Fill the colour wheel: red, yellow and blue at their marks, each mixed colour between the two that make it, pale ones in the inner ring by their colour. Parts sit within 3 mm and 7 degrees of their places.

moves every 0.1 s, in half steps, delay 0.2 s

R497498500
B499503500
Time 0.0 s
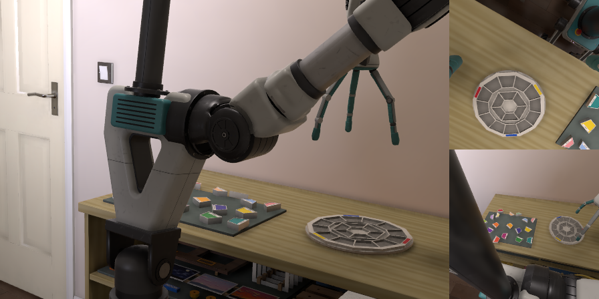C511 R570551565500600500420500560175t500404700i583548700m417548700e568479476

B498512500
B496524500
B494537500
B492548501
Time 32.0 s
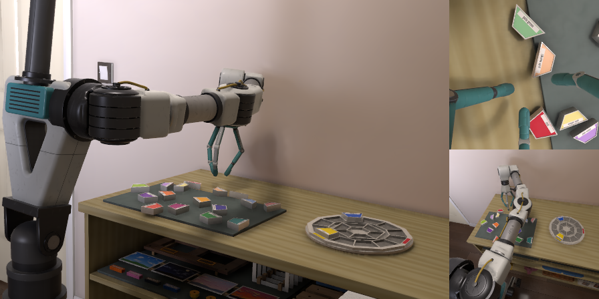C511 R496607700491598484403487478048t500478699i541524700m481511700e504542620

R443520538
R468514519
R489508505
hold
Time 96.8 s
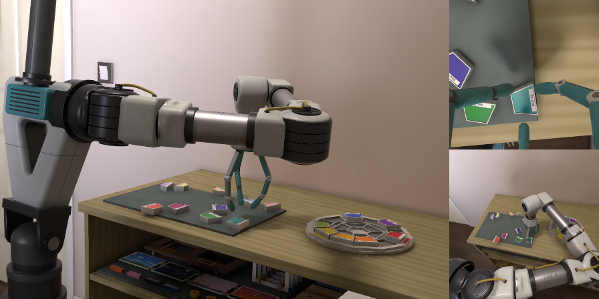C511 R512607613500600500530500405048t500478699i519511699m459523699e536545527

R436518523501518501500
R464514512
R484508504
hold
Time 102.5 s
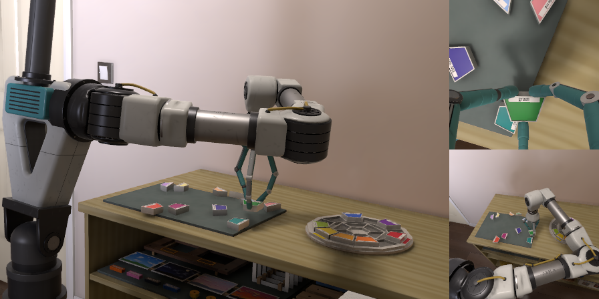C511 R524606619500600500575500434035t500484699i513507699m464520700e537546533

R608498500501410499500
R608498500501410499500
R606502498500410497500
R600506498500414497500
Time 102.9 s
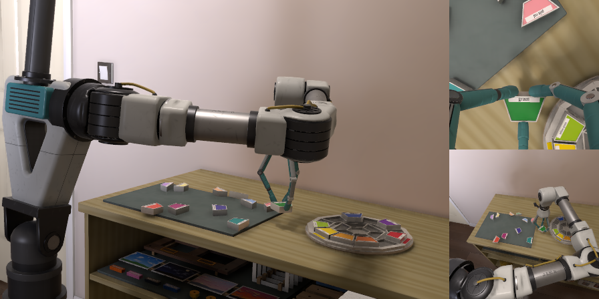C511 R542606619499600500598501481035t500484699i513507699m464520700e536545531

R585510499500426497500
R566512500500442497500
R540510501499462499500
R521508499499480499500
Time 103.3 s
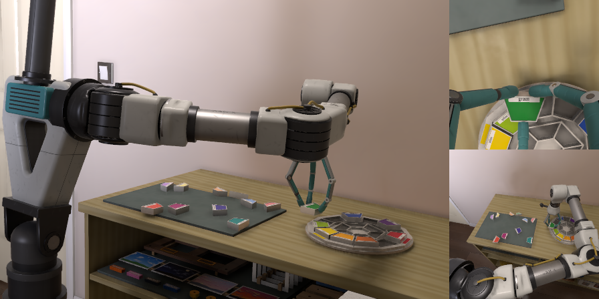C511 R561608619499600500594501533035t500484699i513507699m464520700e537545534

hold
R499500499501496499500
hold
hold
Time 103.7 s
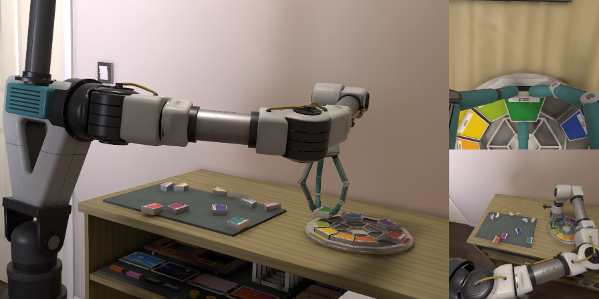C511 R565610619500600500590500545035t500484699i513507699m464520700e537546535

R497496500
hold
R497500500
R497506500500502500500
R497516500
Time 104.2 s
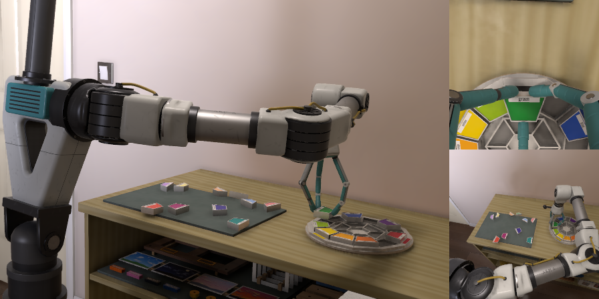C511 R565610619500600500589500545035t500484699i513507699m464520700e537546535

R497524500
R497524500
R497520500
R497514500
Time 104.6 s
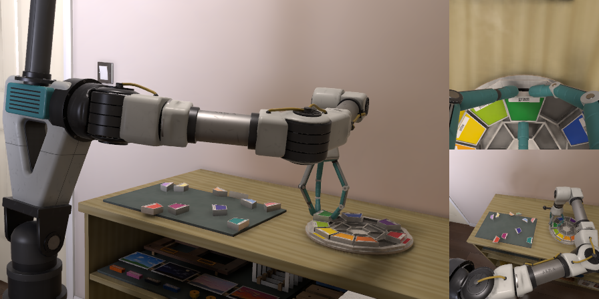C511 R565613619500600500590500545035t500484699i513507699m464520700e537547535

hold
hold
hold
hold
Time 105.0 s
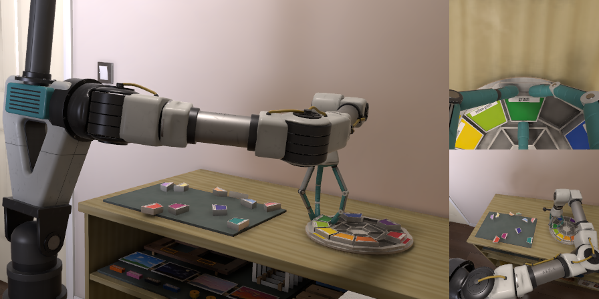C511 R565616619500600500590500545035t500484699i513507699m464520700e537548535

Rt500494500i505503500m493504500
Rt500495500i504502499m492505500
Rt500495499m491505500
Rt500498500i504502500m498502500
Rm502499500
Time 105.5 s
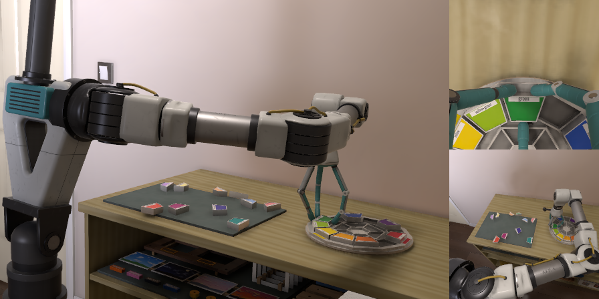C511 R565616619500600500590500545044t500480699i516509698m459522700e537548535

Ri502502502m504499500
Rt500500501
hold
hold
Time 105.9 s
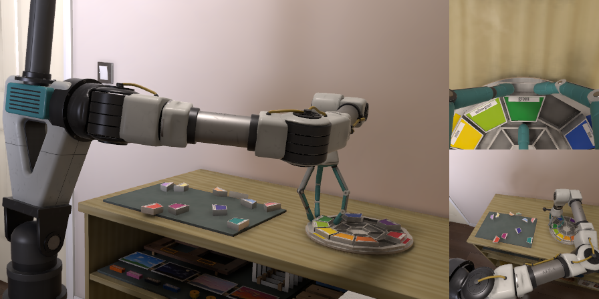C511 R565616619500600500590500545049t500478699i519511699m458524700e537548535

hold
R497490500
R496482498
R490468501
R477460502
R449456507500502500500
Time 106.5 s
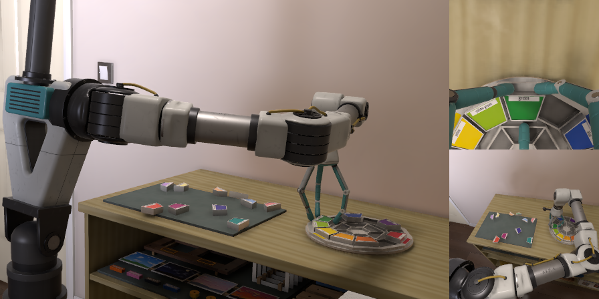C511 R565615619500600500590500545048t500478700i519511700m459524700e537547535

R416458511e500488494
R382468516500504500500e500488494
R355478519499506501500
R340488523499506501500
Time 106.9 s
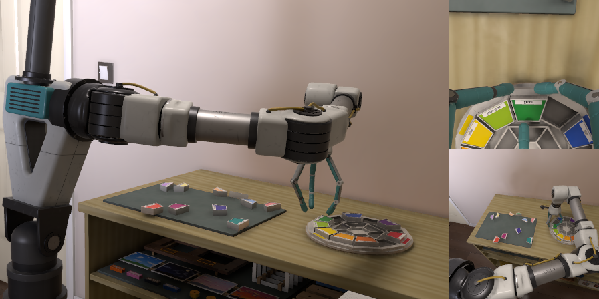C511 R559609621500600501590500544048t500478700i519511700m459524700e537546534

R333494524499506501500
R330498524500506500500
R328498523500506500500
R331498523499506501500
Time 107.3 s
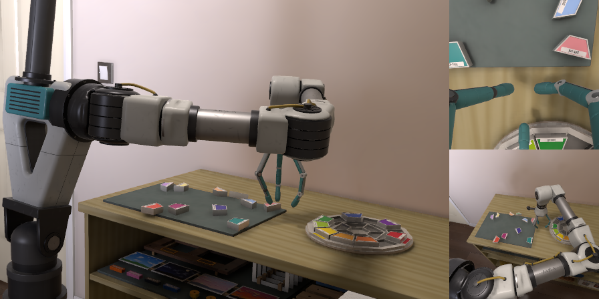C511 R534606624500600500591500541048t500478700i519511700m459524700e537545536

R331498523500506503500e501504574
R331498523500508503500e498502588
R331498523
R331498523499506501500
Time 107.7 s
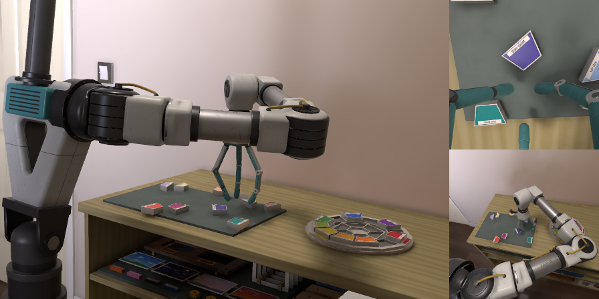C511 R507606628501600500593499538048t500478700i519511700m459524700e538546547

R331500523500506500500
R334506523500508500500
R341512522
R364518519500506503500e459512611
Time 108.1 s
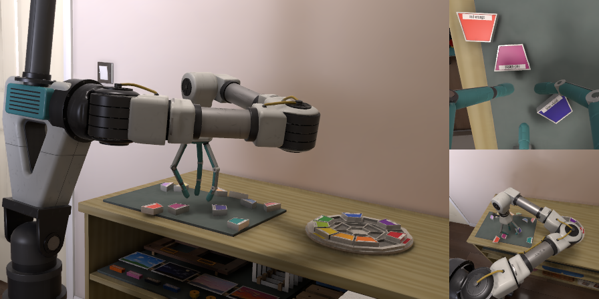C511 R479606632501600500594500534048t500478700i519511700m459524700e535546567

R392520514
R432518507
R462514503501502501500
hold
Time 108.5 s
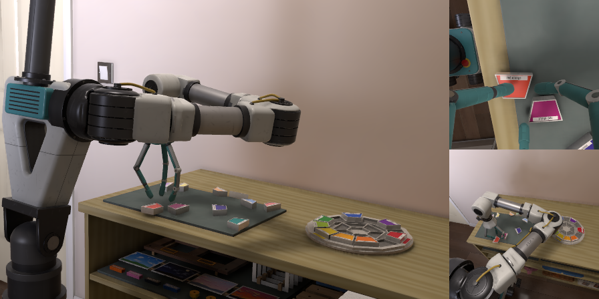C511 R455609636500600499595500531048t500478700i519511700m459524700e528548588

hold
R497500500
hold
hold
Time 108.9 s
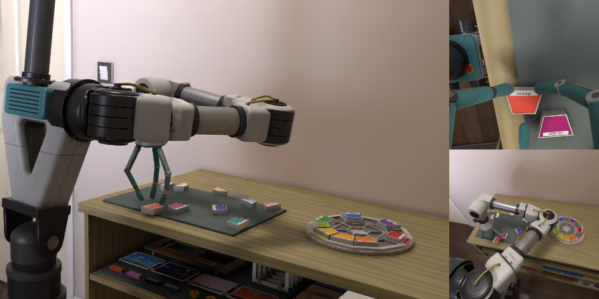C511 R451611636500600500595500530048t500478700i519511700m459524700e526549592

R497510500
R496522498
R496528498
R497526500
R497516500
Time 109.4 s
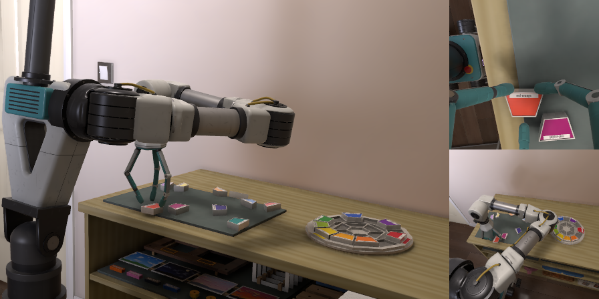C511 R451613636500600500595500530048t500478700i519511700m459524700e526550591

hold
hold
hold
Rt500506500i494497500m506496500
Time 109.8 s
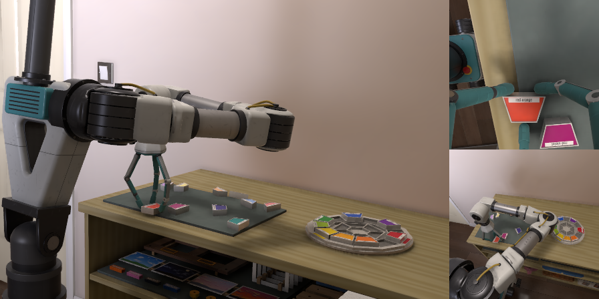C511 R451616636500600500595500530048t500478700i519511700m459524700e526552591

hold
Rt500505500
Rm503499499
Rt500503499i498498499m504498498
Rt500503499i497498499m505498499
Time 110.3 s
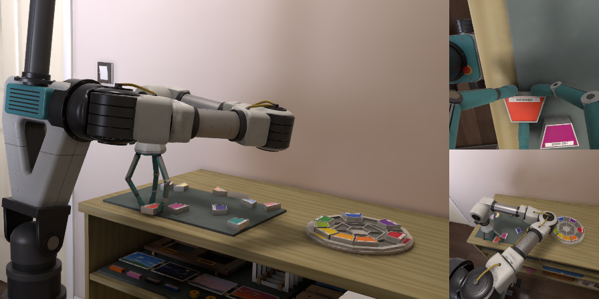C511 R451616636500600500595500530037t500484700i514508700m463521700e526552591

Rt500504499i496498499m506497499
Ri496499499m507496499
Ri497500499m508495499
Rt500502499i498502499m507494499
hold
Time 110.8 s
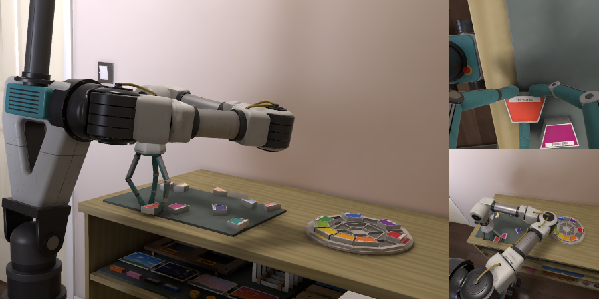C511 R451616636500600500595500530034t500486699i513506699m464522699e526552591

hold
hold
R497478500
R499458499
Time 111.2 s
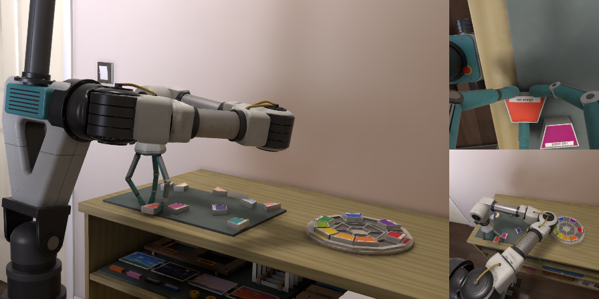C511 R451616636500600500595500530034t500486699i513507699m464521699e526552591

R504442496
R511442495
R511456495
hold
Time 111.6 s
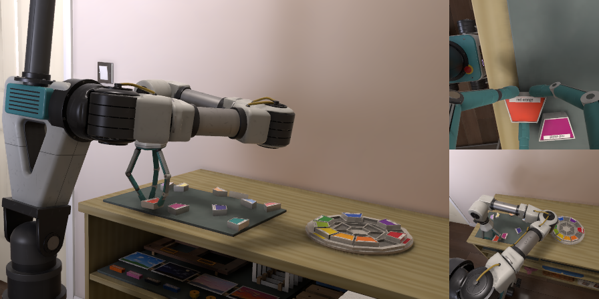C511 R451611636500600500595500530034t500486699i513507699m464521699e527550591

hold
hold
hold
R503498497499504499500
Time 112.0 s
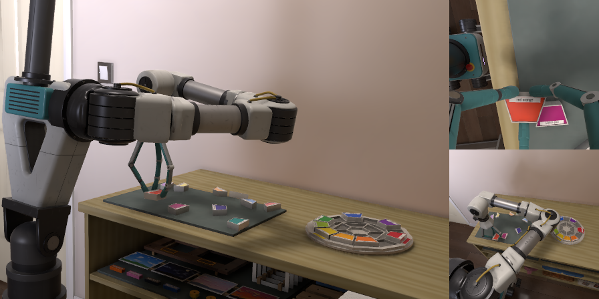C511 R453606636500600500595500530034t500486699i513507699m464521699e527547590

R513498496499510499500
R538498488500526500500
R565498482500544500500
R597498471500564500500
R618498467500578500500
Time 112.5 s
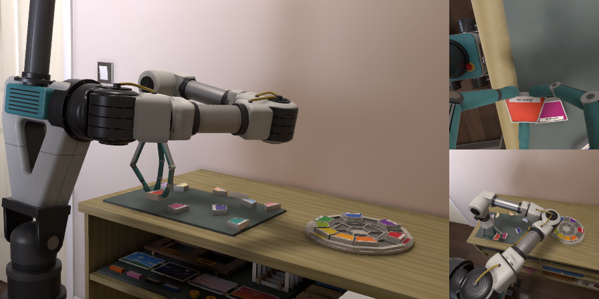C511 R457606635500600500597500522034t500486699i513507699m464521699e530547584

R630498462500586500500
R635498459500590497500e529492354
R635498456500592497500e519490358
R635496456500592497500e510490363
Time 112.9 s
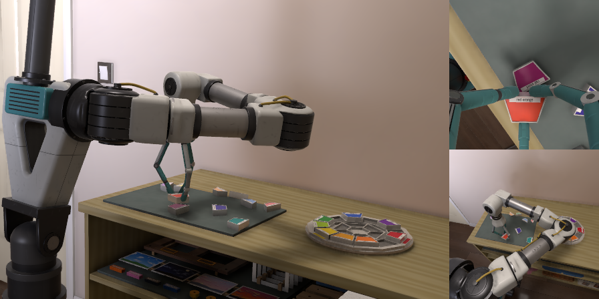C511 R473606630499600500599501485034t500486699i513507699m464521699e535547568

R634498455499592499500e503494373
R634496455499592499500e497494378
R633498454499592499500
R633496451500592497500
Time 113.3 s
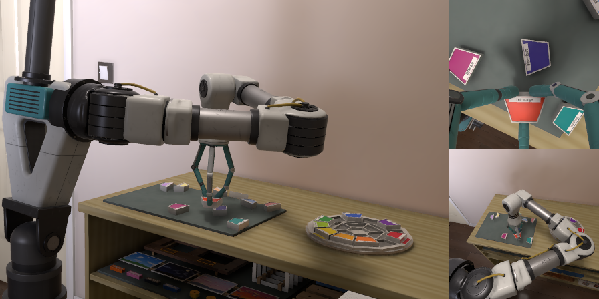C511 R496606623500600500578500437034t500486699i513507699m464521699e538546546

R633498451500592497500
R633496448500590497500
R631496449500590500500
R631496446500590500500
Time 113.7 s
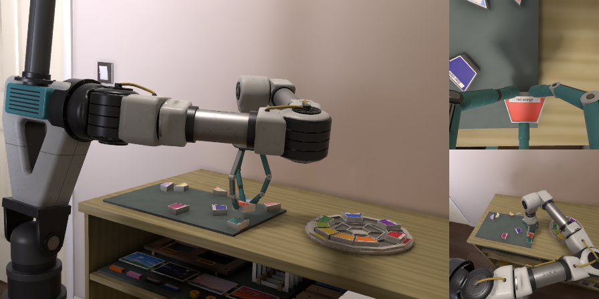C511 R519606615500600500535500406034t500486699i513507699m464521699e536545529

R630498445500592500500
R629498444500592497500
R630496442500592497500
R629496441500592497500
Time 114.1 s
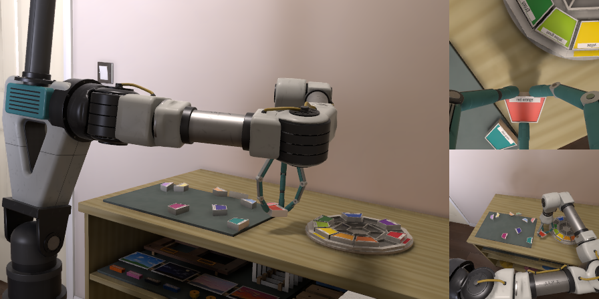C511 R541606606499600500483500401034t500486699i513507699m464521699e533544518

R629496441499592499500
R627498439499590499500e499496496
R626498438499590499500e500492500
R626498435500590497500
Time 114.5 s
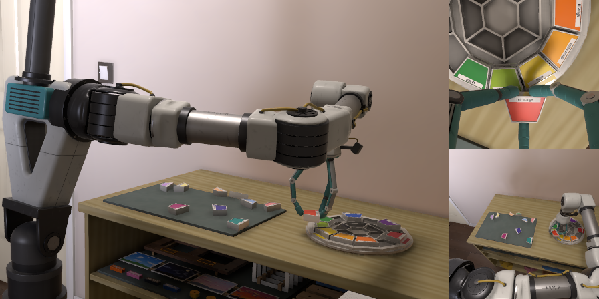C511 R564606597499600500435500424034t500486699i513507699m464521699e532544514

R623500435500590497500
R617504438500586497500
R597510446499572499500
R576512458499556499500
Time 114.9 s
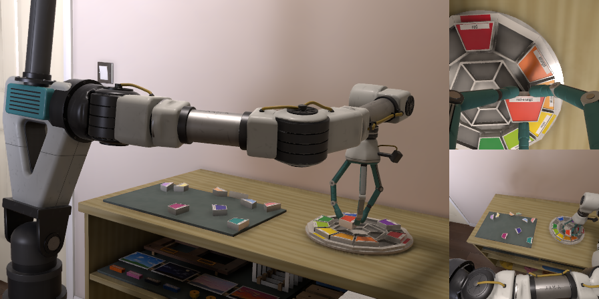C511 R585607586499600500406499467034t500486699i513507699m464520699e532543514

R546510473499536499500
R524506485500520497500
R507500496500508497500
hold
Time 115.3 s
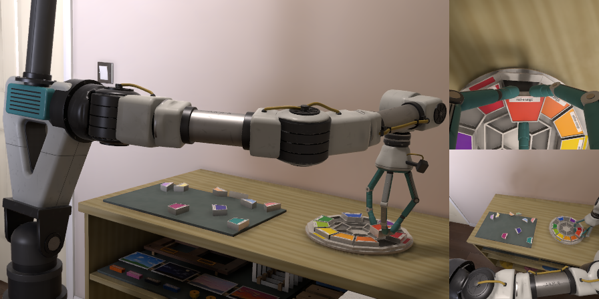C511 R600609578499600500400499503034t500486699i513507699m464520699e533543518

R497496500
hold
hold
hold
hold
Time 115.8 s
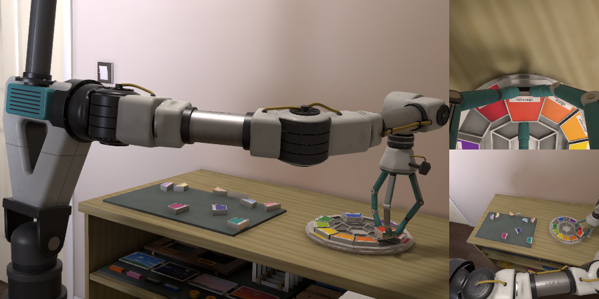C511 R601610578500600500400500506034t500486699i513507699m464520699e533544519

R494496500
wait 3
R496502501500502500500
R496510501500504500500
R496520501
R496526501
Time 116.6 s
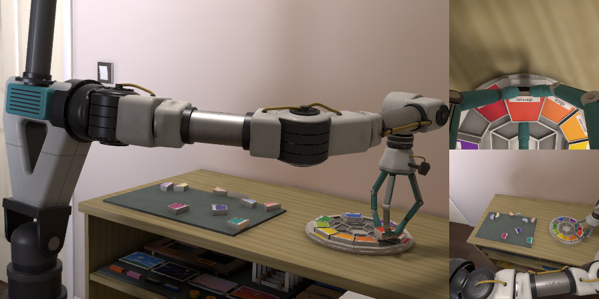C511 R601610578500600500400500507034t500486699i513507699m464520699e533544518

R496524501
R497520500
hold
hold
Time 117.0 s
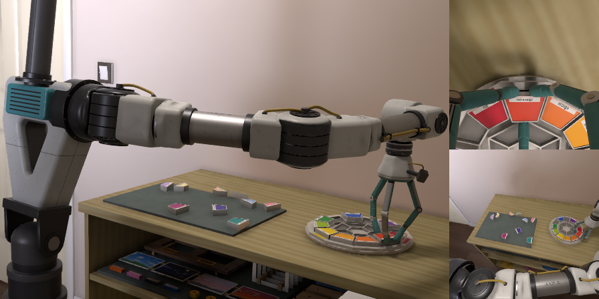C511 R601614578500600500400500508034t500486699i513507699m464520699e533545518

hold
hold
Rt500495500i505503500m495503500
Rt500496499i504502499m492505500
Rm492505500
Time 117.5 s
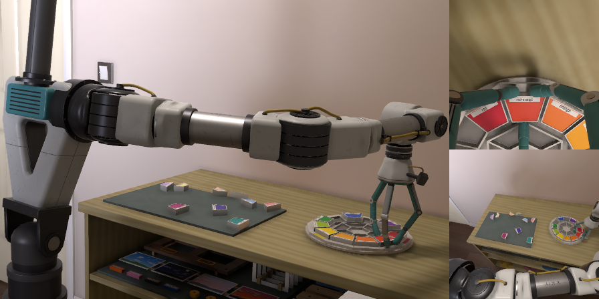C511 R601616578500600500400500508034t500486699i513507699m464520699e533545518

Rt500495500i504502500m497502500
Rt500496501i503502501m502499500
hold
hold
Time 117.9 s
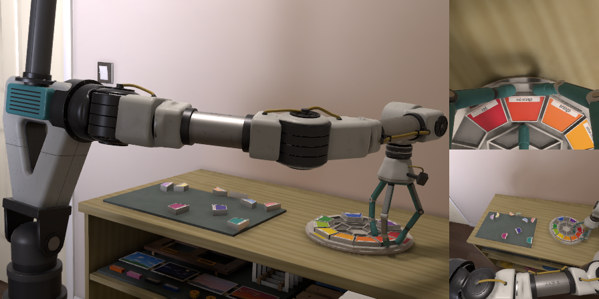C511 R601616578500600500400500508048t500479698i518510698m456525699e533545518

hold
Rm501500500
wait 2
R496490498
R494482500
R489468503
R479458507
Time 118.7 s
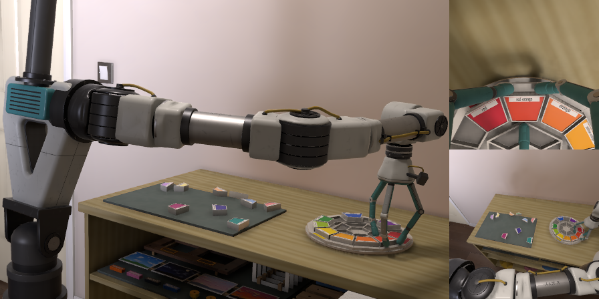C511 R601615578500600500400500508049t500478699i520511699m459524699e533545518

R454454519500496500500
R426456532500492500500
R393468544500488500500
R370478555500486500500
